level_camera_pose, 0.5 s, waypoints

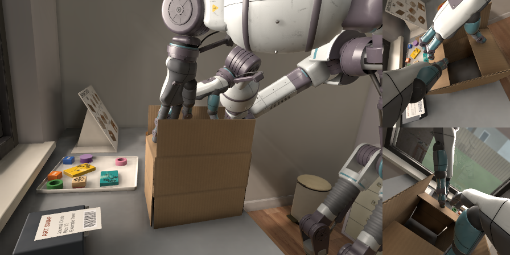R 17 169 654, -17 98 -6, -93 -18 -33, 119, tips 21 -32 140, 30 145 142, 6 148 142. L 3 148 494, 25 89 -37, 51 -45 -73, 35, tips 72 -128 92, 38 -176 121, 6 -190 126. Base. Camera 1177, 2 25 97, 100 -7 0
R504542414483598494407482467119t500500500i500500500m500500500 L501537373525589463551455427035t500500500i500500500m500500500 B500500500

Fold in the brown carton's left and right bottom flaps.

R505553414499600500406499466119t501496499i500505498m500503499 L501539374526589462550454427035i503498495m500500499
